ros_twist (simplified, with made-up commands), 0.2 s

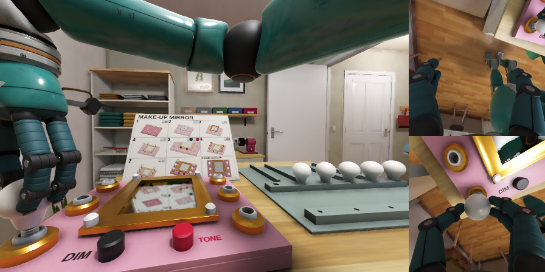R 413 115 103, 0 1 -100, -60 -80 -1, 40, tips 0 -29 145, 12 28 146, -12 28 146. L 320 301 218, 0 0 -100, 0 -100 0, 126, tips 0 75 145, 12 -74 147, -12 -74 147. Base. Head -20 2. Camera 185 -31 176, 94 -34 -3, -34 -94 0

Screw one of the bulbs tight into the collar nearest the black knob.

right_twist: {linear: {x: 0.001, y: -0.005, z: -0.006}, angular: {x: -0.01, y: -0.01, z: -2.02}}
right_gripper: {position: 0.025}
right_thumb: {thumb_x: 0.000, thumb_y: 0.000, thumb_z: 0.000}
right_index: {index_x: 0.000, index_y: 0.000, index_z: 0.000}
right_middle: {middle_x: 0.000, middle_y: 0.000, middle_z: 0.000}
left_twist: {linear: {x: 0.000, y: 0.000, z: 0.000}, angular: {x: 0.00, y: 0.00, z: 0.00}}
left_gripper: {position: 0.126}
left_thumb: {thumb_x: 0.000, thumb_y: 0.000, thumb_z: 0.000}
left_index: {index_x: 0.000, index_y: 0.000, index_z: 0.000}
left_middle: {middle_x: 0.000, middle_y: 0.000, middle_z: 0.000}
cmd_vel: {linear: {x: 0.000, y: 0.000}, angular: {z: 0.00}}
head: {pan: 0.00, tilt: 0.00}
